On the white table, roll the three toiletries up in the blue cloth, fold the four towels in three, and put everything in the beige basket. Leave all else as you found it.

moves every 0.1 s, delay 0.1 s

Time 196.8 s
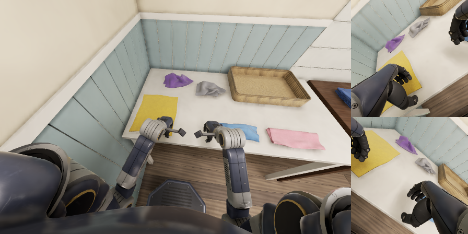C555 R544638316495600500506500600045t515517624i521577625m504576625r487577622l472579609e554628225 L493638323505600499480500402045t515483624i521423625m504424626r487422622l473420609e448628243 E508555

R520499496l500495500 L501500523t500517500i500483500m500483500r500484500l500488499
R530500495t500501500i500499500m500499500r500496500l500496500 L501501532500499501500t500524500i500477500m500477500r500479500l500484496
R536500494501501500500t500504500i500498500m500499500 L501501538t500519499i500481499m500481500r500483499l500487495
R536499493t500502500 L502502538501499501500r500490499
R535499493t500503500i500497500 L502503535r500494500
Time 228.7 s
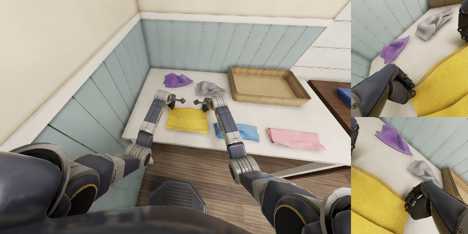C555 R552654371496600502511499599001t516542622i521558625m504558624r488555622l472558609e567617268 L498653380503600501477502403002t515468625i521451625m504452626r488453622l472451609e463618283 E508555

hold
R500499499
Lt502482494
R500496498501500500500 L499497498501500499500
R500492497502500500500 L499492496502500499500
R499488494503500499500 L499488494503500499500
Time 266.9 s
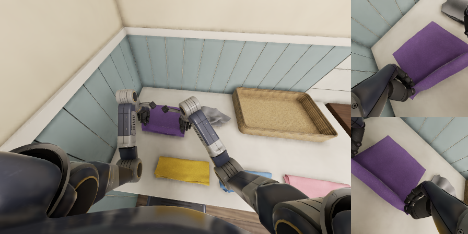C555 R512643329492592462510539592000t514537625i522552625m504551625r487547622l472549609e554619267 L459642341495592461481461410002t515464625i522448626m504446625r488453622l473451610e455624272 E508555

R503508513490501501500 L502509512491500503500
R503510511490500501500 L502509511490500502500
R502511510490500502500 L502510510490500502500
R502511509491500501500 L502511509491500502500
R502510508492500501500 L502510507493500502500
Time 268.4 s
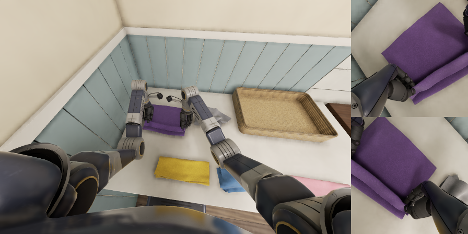C555 R513651338489576436509564576001t515537624i521554625m504553625r487551622l471552610e551609281 L460651350490576436484435426003t515464625i521447626m504445625r487449622l472447610e456615289 E508555

Rt500484500i500515500m500519500r500520501l501522500 Lt500515500i500481500m500488500r500479500l499480500
R500500499t500485501i500514500r501512499 Lt500515500i499484499m500488500l502487499
Rt500493500r501507498l502507499 Lt500507500i499493499r501493499
Rt500498500m500502500r500504499 Li500498500l501497499
Ri500501500 Lr500499500
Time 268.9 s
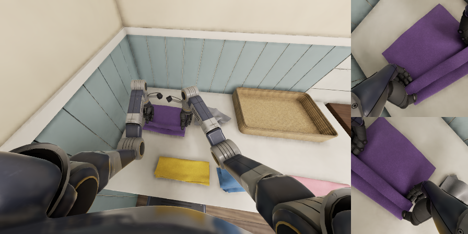C555 R513651338490577437509564576036t515521624i521572625m504572625r488571622l472574610e551609281 L460651350490576436484435425036t515479624i521427625m504428625r488428622l472427610e456615289 E508555

hold
Ll500499500
hold
R500497499502500500500 L500497499503500499500
R500494499505500500500 L500494499506500499500
R501491498509500499500 L500491498509500498500
R501489497512499499500 L501489497512501497500
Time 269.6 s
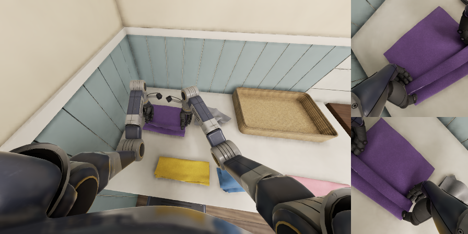C555 R513650338490579440509561579036t515521624i521573625m504572625r487573622l473575610e551610280 L460650350491579440483439423037t515479624i521427626m504428625r487427622l472425609e456616288 E508555

R500489496513499499500 L501489496513501497500
R500491497514500499500 L500491497514500498500
R500492497514500499500e508510485 L500492497514500497500
R500493496514500499500 L500493496513500497500
R500494495514500499500 L499493495513500497500
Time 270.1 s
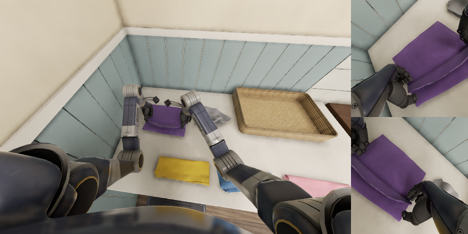C555 R513646338492592462509539592036t515521624i521573625m504572625r487573622l473575610e554616272 L460646350495592462480462410037t515479624i521427626m504428625r487427622l472425609e455622277 E508555

R500494494513500498500 L499494494514500497500
R500494494513500499500 L499495494513499497500
R499496494512500499500 L499496494511500498500
R499498495509500499500 L500497495509500498500
R500499497507500499500 L500498496507500498500
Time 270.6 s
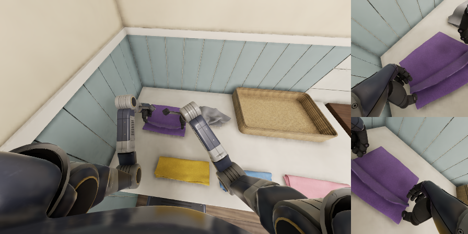C555 R513643337495599486510514598036t515521624i521573625m504572625r487573622l473575610e556622261 L460643348500599486479486403037t515479624i521428626m504428625r487427622l472425609e454626264 E508555

R501500498505500500500 L500499498505500499500
R500500498
R500499498500500500500
R500499499
hold
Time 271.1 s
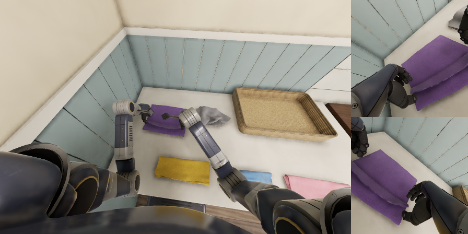C555 R513643336495600493510507599036t515521624i521573625m504572625r487573622l473575610e557623257 L460643348502600493479494403037t515479624i521428626m504428625r487427622l472425609e453627259 E508555

hold
R499501499503500500500t500498500i500502500m500502500r500502500l500502500 L501501498503500500500t500502500i500498500m500498500r500498500l500498500
R499503499506500499500 L502503498506500499500
R499505498509501499500 L502505497508500498500
R498508498511501499500 L502508497510499498500
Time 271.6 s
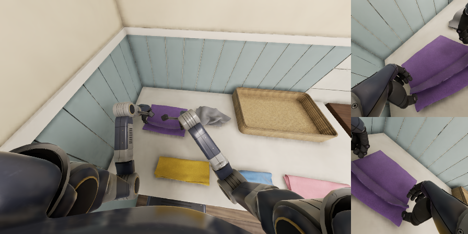C555 R513644337496600498510503599039t515520624i521574625m504574625r487574622l473576610e557624255 L460644348503600497478498402039t515480624i521426626m504426625r487426622l472424609e453627256 E508555

R499512498512500499500 L501512497511499498500
R500514499512500499500 L501513499512500498500
R501511503510500499500 L500511503510500498500
R501508507508500499500 L501508506508500498500
R502505512506500499500 L502505512506500499500
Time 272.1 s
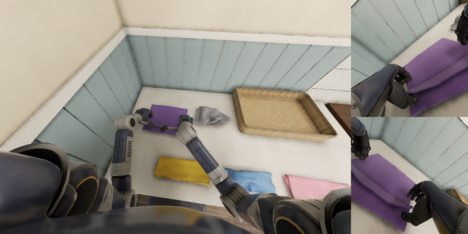C555 R512649338498598519511482598040t515519624i521575625m504574625r487575622l473577610e558627244 L461650349507598517479518404041t515481624i521426626m504426625r487425622l472423609e452628242 E508555

R503501516504500500500 L503501516504500499500
R504497517 L503497517
R504495516502500500500 L503496516501500500500
R503497515 L503497516
R503500516500500500500 L503499516
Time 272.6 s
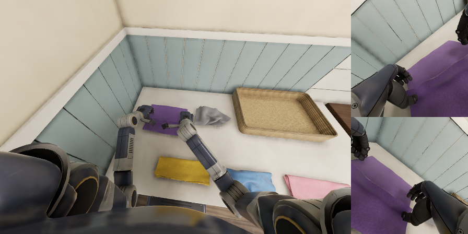C555 R514650347499597525510475596040t515519624i521575625m504574625r487575622l473577610e558626247 L462650358509597523480524405041t515481624i521426626m504426625r487425622l472423609e452628247 E508555

R503501517499500500500 L503501516
R503502516 L503502516499500500500
R503500516497500500500 L503500516497500501500
R503498516495500501500 L503497516496500501500
R503497517495500501500 L503497517495500501500
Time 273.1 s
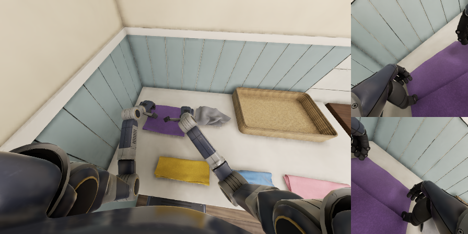C555 R515651356499597523510477597040t515519624i521575625m504574625r487575622l473577610e558624256 L464651367508597521479522405041t515481624i521426626m504426625r487425622l472423609e453627257 E508555

R503497517494501501500 L503497517494500501500
R503498518493502501500 L502497517493500502500
R503498517493501501500 L501498516493500502500
R503498515494501501500 L501499515494500501500e506490526
R503498513494502500500 L501499513494500501500
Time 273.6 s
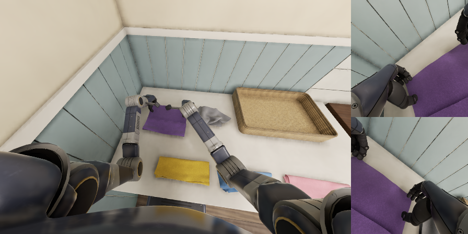C555 R517650366497599510512490599040t515519624i521575625m504574625r487575622l473577610e556618269 L465650376505599509479510403041t515481624i521426626m504426625r487425622l472423609e455623273 E508555

R502498510495501500500 L500498509495500501500
R501499507497501501500 L500498506497500501500
R501499503
R501498500500500500500 L500499500
hold
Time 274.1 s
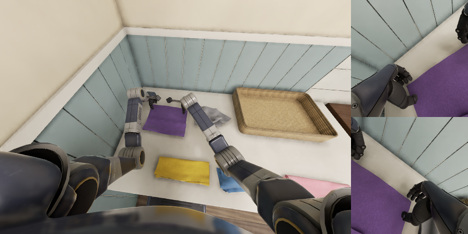C555 R518650371497600502515498599040t515519624i521575625m504574625r487575622l473577610e555614276 L465650381504600501479502402041t515481624i521426626m504426625r487425622l472423609e457620281 E508555

hold
R500500499
hold
R500500499
R500500500
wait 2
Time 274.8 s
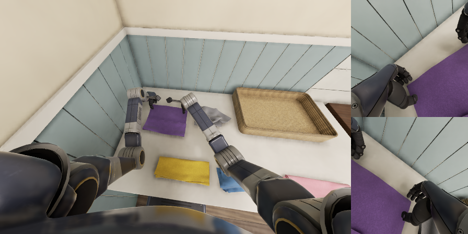C555 R518650371497600502514498599040t515519624i521575625m504574625r487575622l473577610e555613276 L465650381504600501479502402041t515481624i521426626m504426625r487425622l472423609e457620281 E508555

hold
R501503498t500502500r500496500l500496500 L500502498t500498500i500501500r500504500l500504500
R502507498t501507499i500497500m500498500 L500506498t500493499i500504499m500501500
R501509498t500504500m500497500l500499500 L500508498500499500500t500496500i500504500m500503500l500503500
R500508499t500503500i500498500m500499500l500499500 L500508499t500497500i500502500m500501500l500501500
R500507499t500507498i500496499m500498499 L501508499t500493499i500504500m500502500
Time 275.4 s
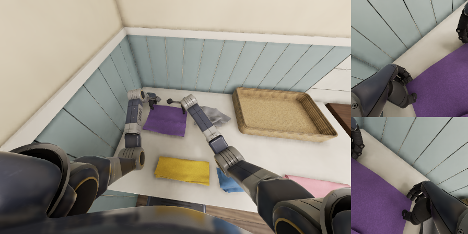C555 R518653371497600502514498599033t515524624i521572625m504572625r487571622l473574610e555614275 L465653381504600501480502402033t515476624i521429625m504427625r487429622l472427609e457620280 E508555

R501507499t500501500i500499500m500499500 L501507499t500499500i500501500m500501500
R500504499t500505499i500497500m500498500 L500504499t500495499i500504500m500503500
Rt500498501i500501501m500501501r500497500l500496500 Lt500504501i500499500m500502500
Rt500496501i500500501m500499500r500499500l500499500
R501499499
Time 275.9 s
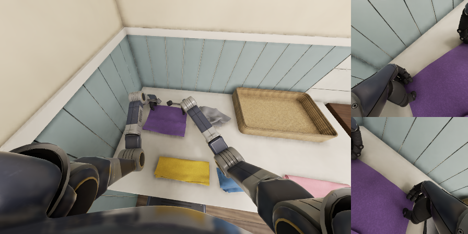C555 R518656371497600502514498599027t515528623i521570625m504571625r487570622l473572610e555614275 L465656381504600501480502402027t515472624i521432625m504430625r487429622l472427609e456621279 E508555

Ri500499500r500501500 L501499499
Rt500499500r500501500l500501500
hold
R501499499
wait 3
L501500500
R500501499500499500500 L501501500501501500500
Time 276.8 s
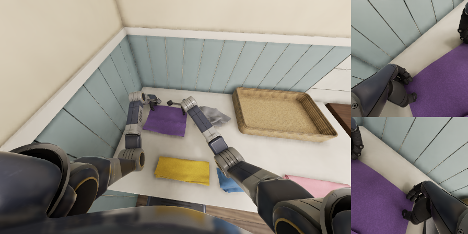C555 R518656371497600502514498599031t515524624i521569626m504570625r487570622l472572610e555614275 L465656381504600501480502402031t515476625i521430625m504430625r487429622l472427609e457621279 E508555

R499502499 L500502499
R500503499 L500503499
R500503499 L500504499
R500503499
hold
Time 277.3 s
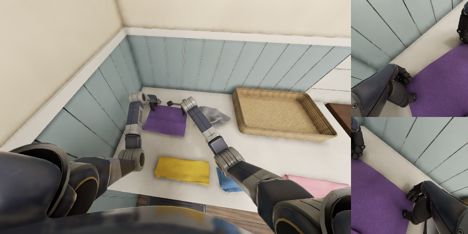C555 R518656372497600503514498599030t515524624i521569626m504570625r487570622l472572610e555614275 L465656382504600502479503402031t515476625i521430625m504430625r487429622l472427609e456621280 E508555

Ri500501499
Rt500499500 Lt500500499
hold
Rm500500501
R500503499t500504500i500497500m500496500r500495500l500495500 L500504499t500496500i500504500m500504500r500505500l500505500
R500504499 Lt500497500
R500505499501501500500i500497501m500495500r500494500l500495500 L500505498499500500500i500504500m500504500r500506500l500505500
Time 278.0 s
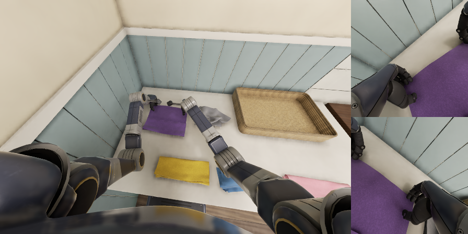C555 R518656372497600502514498599029t515524624i521569625m504568625r487568622l472569610e555614276 L465657382504600502479503402029t515476624i521432625m504432625r487432622l472430609e456621280 E508555

Rt500504500i500497500m500495500r500494500l500494500 Lt500497500i500505500m500504500r500506500l500505500
R501504499t501504500i500496500r500494500l500494500 L500504499i500505500m500504500r500506500l500505500
R501504499t501505500i500495500m500495500r500494500l500494500 Lt500497501i500505500m500504501r500506500l500505500
Rt501505500m500495500r500494500l500494500 Lt500496501i500505500m500504501r500506500l500505500
Rt500505500i500496500m500495500r500494500l500494500 Lt500495500i500505500m500505500r500506500l500505500
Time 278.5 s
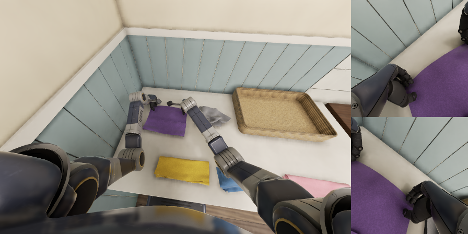C555 R518656372497600503514497599018t515528625i521562625m504560625r487557622l472560610e554614276 L465656382504600502479502402020t515474625i521439626m504439626r487442622l472438609e456620281 E508555

Rt500506500i500495500m500495500r500494500l500494500 Lt500493500i500506500m500506500r500506500l500505500
Rt500506500i500495500m500495500r500494500l501494499 L500504499t500492500i500506500m500505500r500506500l500505500
R501504499t500507500i500495500m500495500r500494500l501494499 Lt500493500i500506500m500505500r500506500l500505500
Rt500507500i500495500m500495500r500495499l500495500 Lt500492499i500507499m500506499r500505499l500505500
R501503499t500508499i500494500m500495500 Lt500491499i500507498m500506499l500505500
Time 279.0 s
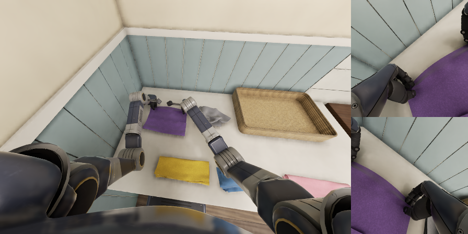C555 R518656372496600503514497599006t515534625i521556626m504553625r487549622l473551609e555614276 L465656382504600502479502402007t515468625i521446626m504445626r487450622l472446609e456620281 E508555

Ri500494500m500495500 Lt500492499i500506498m500506499l500505500
R501504499t501503499i500493499m500494500 Lt500498499m500506499r500501500
Rt501507499i500496499m500498499 Lt500494498i499502499m500502499
Rt501513497i500494498m500497498 Lt501489497i499504498m501503498
Rt502518495i499493497m500497497 Lt501484496i499506498m501503498
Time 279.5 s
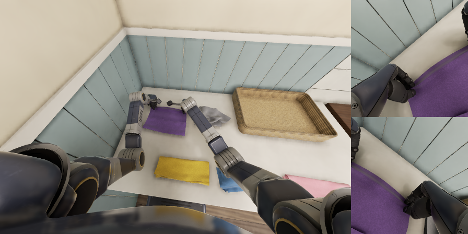C555 R518656372496600504514497599002t514534626i521551626m504550626r487547621l472549609e554614275 L465656382504600502479502402003t515466625i522449625m504448626r487453621l472451609e456620280 E508555

Rm500495498
R501505498t502517495m501495498 L500504498
hold
hold
R501501497t502519494i500492497m500494497 L500500498t501484495i499508497m500505498
R501498497498499499500t502521493 L499496497t502482494i498509497
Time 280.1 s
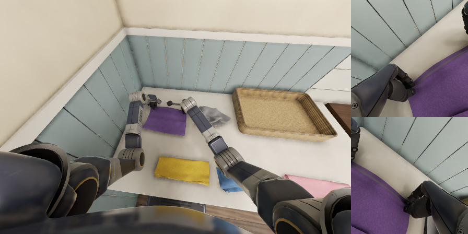C555 R518656372497600503514497599001t514535626i521550625m504551626r487547621l472549609e555615275 L465656382504600501479502402002t515464625i522448626m504447626r487453621l472451609e456620280 E508555

R501495497t502522493i499491497 L499493497i498510496m500506497
R501492497m501493497 L499491496t502481494
R501493497
R501497498t502522493 L500497498
hold
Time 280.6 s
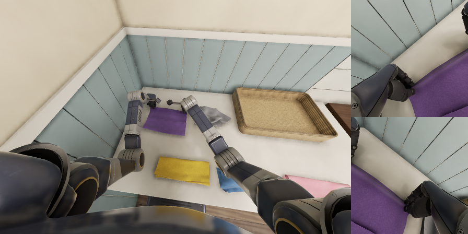C555 R518653370497600502514498599001t514535626i521551626m503551627r487547621l472549609e555614275 L465653380504600501479502402002t514464625i520447626m504447626r487453621l472451609e456621279 E508555

Ri499490496
hold
hold
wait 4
L499500499
hold
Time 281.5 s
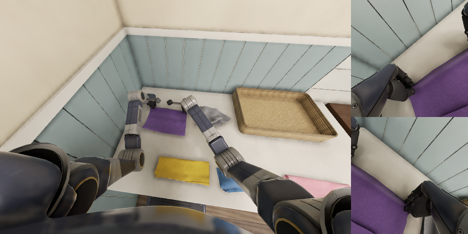C555 R518653370497600502514498599001t514536626i521552626m503552627r487547621l472549609e555614275 L465653380504600501479502402002t514464625i520447626m504447626r487453621l472451609e456621279 E508555

hold
hold
R500495498501500500500 L501495497
R500490496502500500500 L501490496502499500500
R500486493503499500500 L500486494504499500500
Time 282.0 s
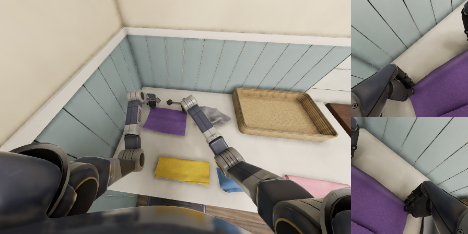C555 R518652370497600503514497599001t514536626i521552626m503552627r487547621l472549609e555614274 L465652380504600502479502402002t514464625i520447626m504447626r487453621l472451609e456621279 E508555

R499485491504498500500 L500484492504500499500
R499485491504498500500 L501485490504500499500
R500487490504499500500 L500487490504500499500
R499489489504500499500 L499489489504500499500
R498491487505500499500 L499491488504500499500
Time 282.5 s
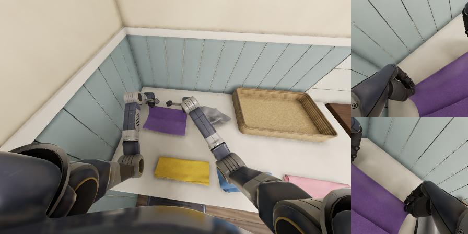C555 R517645366497599510511490599001t514536626i521552626m503552627r487547621l472549609e556617270 L464645376506599510480511403002t514463625i520447626m504447626r487453621l472451609e456623274 E508555

R498491485505499500500 L499491486505500499500
R498492484505499500500 L498491484505500499500
R498493483505500499500 L498493483505500499500
R498494482505500499500 L498494484505500499500
R497496482505500500500 L498495484505501499500
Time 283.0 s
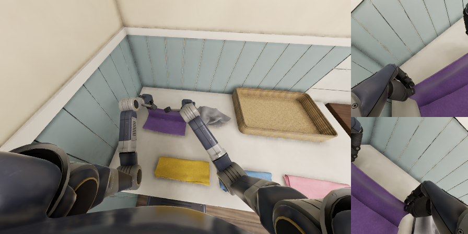C555 R516640358499598520510480597001t514536626i521552626m503552627r487547621l472549609e557622262 L463640368507598519480520404002t514463625i520447626m504447626r487453621l472451609e455626264 E508555

R498498483506500500500 L498497483505501499500
R498500482507500499500 L498500483506500499500
R498501482507500499500 L498501483507499499500
R497503482507500499500 L498503483508500499500m501507497
R497505482507500500500 L498505483508500499500
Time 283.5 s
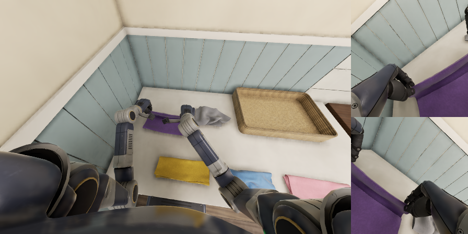C555 R515640349500595532510468594000t514537626i521552626m503552627r487547621l472549609e557626250 L462640360509595530481532407002t514463625i520446626m504447626r487453621l472451609e453628250 E508555

R498506483508500500500 L497506484507500498500
R499507484508500499500 L498507485507500498500
R498508485507500499500 L498508485507500498500
R498508486507500499500 L499508486508501499500
R498510486508500499500 L498510487508500499500
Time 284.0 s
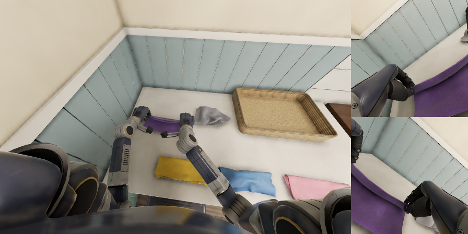C555 R513644341501589545509455589000t514537626i521552626m503552628r487547621l472549609e558628235 L461644352513589544482545413002t515463625i520446626m504447627r487453621l472451609e450627234 E508555

R498512487508501500500 L499512487507500498500
R499512489507501500500 L499512489507500498500
R499512491506500499500 L499511491506500499500
R499510493505500499500 L499509493505500499500
R500507495504500500500 L499507494
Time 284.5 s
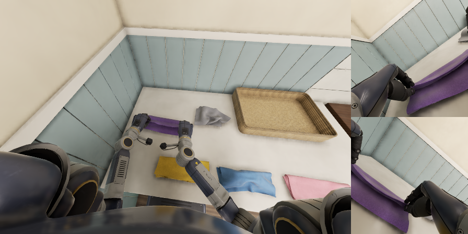C555 R512650336503582557509443582000t514537626i521552626m503552628r487547621l472549609e559627224 L460650347515582555483557419002t515463625i520446626m504446627r487453621l472451609e447623222 E508555

R500503496 L500504496502500500500
L500501498501500500500
hold
hold
R501499500t502520493l500501500 L501498500t502483494
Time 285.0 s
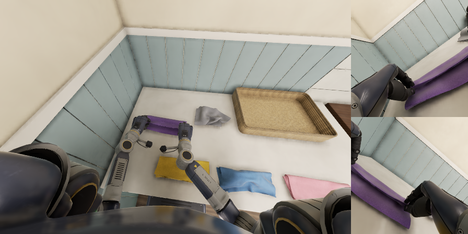C555 R512651335503581559509441581000t514537626i521552626m503552628r487547621l472549609e559627222 L460651346515581557483558421002t515463625i520446626m504446627r487453621l472451609e445622220 E508555

R501498501t502511495i500496498m501499497r500507501l499506501 L501497501501501500500t501491496i500504498m500501498r499493501l498494501
Rt501495498i500512501m501512498r499517502l498517501 Lt501506499i501487501m500489499r499484501l498485501
Rt500483499i500519500m501517499r500524501l500523500 Lt500517499i501482499m500485499r500477500l498475500
Rt500481500i499518500m501515499r500516500 Lt500520500i500483499m500482499r500484500l501481499
Rt500486500i500513498m500512499r501508499 Lt500513500i500489498r501491499
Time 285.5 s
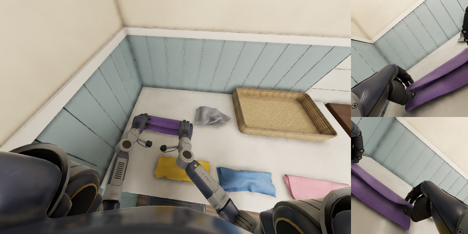C555 R513651336503581559509441581023t515528624i521566627m504566626r487567623l471568610e559627223 L460651347516581557483559421024t515472624i521433626m504434626r487434622l470432610e444622221 E508555

R501500499500499500500t500495500i500505499r501506499l501506499 Li500495500r501493500l502495499
Rm500504500
hold
Ll500499500
hold
R500497499498501500500 L501497499498500500500
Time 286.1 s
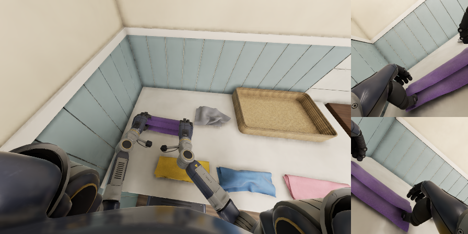C555 R513651336502581559508441581040t515519624i521574625m504574625r488575622l472577609e559627222 L460651347516581557483559421041t515481624i521425626m504426625r488425622l472424609e444622221 E508555

R500494499495501500500 L501494499495500501500
R500492500492500501500 L501493500491500502500
R500491500489500501500 L500492501488500502500
R500490501488500501500 L499491501487499502500
R500491502487500501500 L499492502487499503500
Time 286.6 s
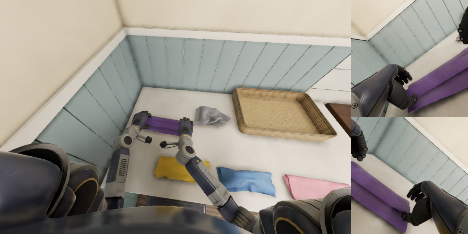C555 R513648336502587548510452587040t515519624i521574625m504574625r488575622l472577609e558628227 L460648347514588546481548414041t515481624i521425626m504426625r488425622l472423609e449624225 E508555

R500492502487500501500 L500492503487500503500
R500493503487500501500 L501492503487500503500
R501494504487500501500 L501494503488500502500
R501495504489500501500 L502495503489500502500
R501496503491500501500 L501496503491500502500
